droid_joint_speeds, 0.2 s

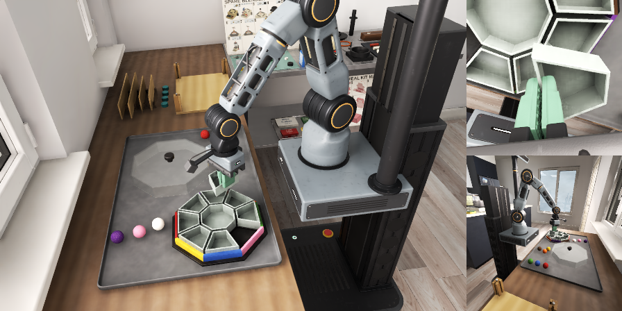R joints -21 11 130 -1 39 -14, 374 117 114, 0 -1 -100, 58 -81 1, 2. Torso joints 434. Base. Camera 419 869 753, -7 -80 -59, -99 12 -5

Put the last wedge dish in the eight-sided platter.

[-0.79, 0.11, -0.15, 0.03, 0.03, 0.46, 1.00, 0.000, 0.000, 0.000, 0.00]
